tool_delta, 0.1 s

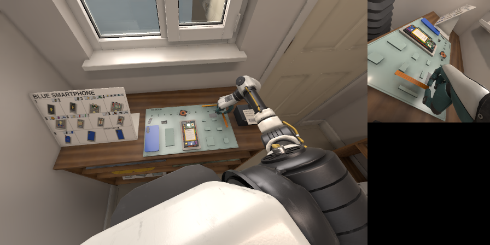R 236 662 479, 4 100 0, -100 4 -6, 1, tips 18 34 107, 19 56 108, 6 44 68, -10 41 60, -21 40 54. Base. Camera 708, 0 85 53, 100 0 0

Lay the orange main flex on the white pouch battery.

R520551493499502500499t500503499i500497499m500500500r500500500l500500500
